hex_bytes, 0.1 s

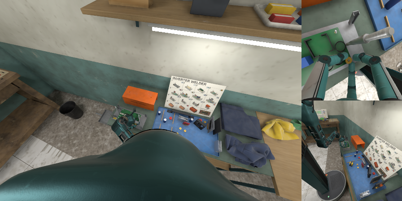R -121 809 287, 43 90 10, 32 -5 -95, 17, tips 0 -20 153, 10 6 150, -16 9 152. Base. Camera 852, 0 84 54, 100 0 0

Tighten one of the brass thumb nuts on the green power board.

7FB8097FE76C7F8937FFF8008607C078F7C07A486C7C37A5800800800
